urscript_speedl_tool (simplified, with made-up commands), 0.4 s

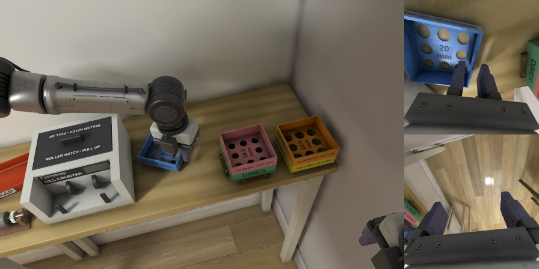R 208 448 103, 0 100 0, 19 0 -98, 94. L -116 581 427, 0 100 0, 95 0 -32, 24. Camera 620, -9 77 63, 99 11 0

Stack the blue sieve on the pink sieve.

right: speedl(in_tool([0.000, 0.000, 0.000, 0.00, 0.00, 0.00]), a=5)
right: rq_move(0)
left: speedl(in_tool([0.000, -0.002, 0.024, 0.00, 0.00, 0.00]), a=5)
left: rq_move(254)
